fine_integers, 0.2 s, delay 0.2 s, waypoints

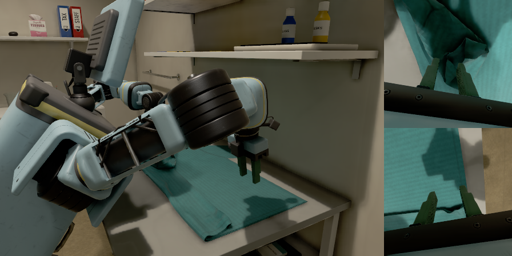R 541 -285 905, 17 1 -98, 0 -100 -1, 42. L 447 174 846, 1 0 -100, 92 -39 1, 33. Base. Camera 55 -799 1236, 48 83 -27, 86 -50 0
54109,-28465,90461,-31202,-56,-2711,4249,44666,17407,84556,26111,17399,88,3302,0,0,0

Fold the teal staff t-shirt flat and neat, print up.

54079,-28470,90442,-31204,-56,-2711,4249,44693,17508,81435,26114,17390,98,3302,2,2,0
